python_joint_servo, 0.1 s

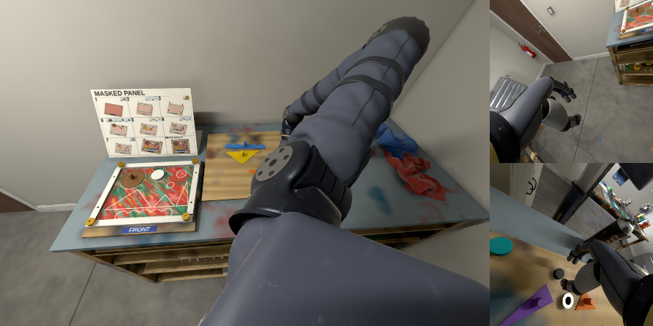R joints 41 117 -97 102 139 -65 -149, 105 -528 946, 0 0 -100, -23 97 0, 41, tips 15 18 124, 23 74 126, 6 75 125, -10 40 66, -21 39 60. L joints 72 108 -50 110 112 -73 -14, 375 482 1241, 0 0 -100, -94 34 0, 34, tips 15 -22 124, 24 -72 126, 6 -71 125, -10 -40 66, -22 -39 60. Torso joints 789. Base. Head -66 49. Camera 81 -71 1498, 27 -60 -75, -91 -41 0
right.servo_j([0.712, 2.040, -1.696, 1.780, 2.420, -1.135, -2.609])
right.gripper.move(0.041)
right.move_thumb(0.015, 0.018, 0.124)
right.move_index(0.023, 0.074, 0.126)
right.move_middle(0.006, 0.075, 0.125)
right.move_ring(-0.010, 0.040, 0.066)
right.move_little(-0.021, 0.039, 0.060)
left.servo_j([1.255, 1.883, -0.870, 1.915, 1.963, -1.282, -0.239])
left.gripper.move(0.034)
left.move_thumb(0.015, -0.022, 0.124)
left.move_index(0.024, -0.072, 0.126)
left.move_middle(0.006, -0.071, 0.125)
left.move_ring(-0.010, -0.040, 0.066)
left.move_little(-0.022, -0.039, 0.060)
torso.move(0.789)
base.move(0.000, 0.000, 0.000)
head.move(-1.153, 0.855)

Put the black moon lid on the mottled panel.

right.servo_j([0.712, 2.041, -1.696, 1.782, 2.420, -1.133, -2.607])
right.move_ring(-0.010, 0.040, 0.065)
right.move_little(-0.021, 0.038, 0.059)
left.servo_j([1.255, 1.884, -0.871, 1.914, 1.964, -1.281, -0.241])
left.move_ring(-0.010, -0.040, 0.065)
left.move_little(-0.021, -0.039, 0.060)
